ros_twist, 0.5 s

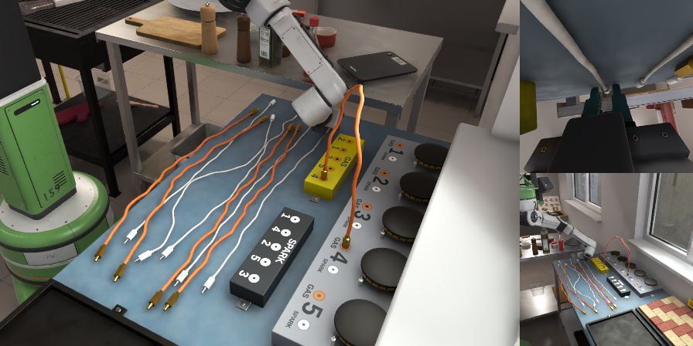R 790 387 18, 0 79 -61, -100 0 0, 20. Base. Camera 1153 -726 721, -37 70 -61, 88 48 1

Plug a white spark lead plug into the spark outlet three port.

twist: {linear: {x: -0.001, y: 0.002, z: -0.001}, angular: {x: -0.01, y: 0.00, z: 0.01}}
gripper: {position: 0.000}
cmd_vel: {linear: {x: 0.000, y: 0.000}, angular: {z: 0.000}}
